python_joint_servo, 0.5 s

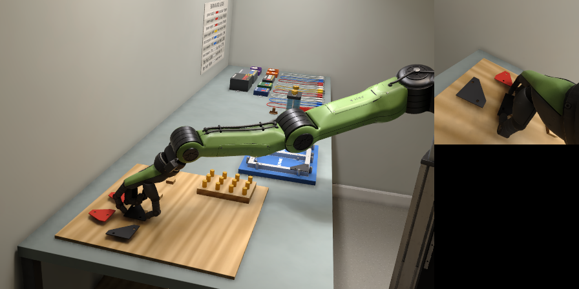R joints 60 38 27 -58 46, 629 -624 19, 16 6 -99, 33 -95 0, 32, tips 15 15 111, 15 79 112, 6 44 70, -10 40 62. Torso joints 646. Base. Camera 1316 69 592, -77 -53 -36, -58 81 7
arm.servo_j([1.041, 0.658, 0.465, -1.006, 0.805])
arm.gripper.move(0.032)
arm.move_thumb(0.015, 0.015, 0.111)
arm.move_index(0.015, 0.079, 0.112)
arm.move_middle(0.006, 0.044, 0.070)
arm.move_ring(-0.010, 0.040, 0.062)
torso.move(0.646)
base.move(0.000, 0.000, 0.000)

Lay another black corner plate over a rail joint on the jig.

arm.servo_j([1.040, 0.662, 0.501, -1.042, 0.803])
arm.gripper.move(0.017)
arm.move_thumb(0.015, 0.017, 0.111)
arm.move_index(0.015, 0.077, 0.112)
arm.move_middle(0.006, 0.044, 0.065)
arm.move_ring(-0.010, 0.042, 0.058)
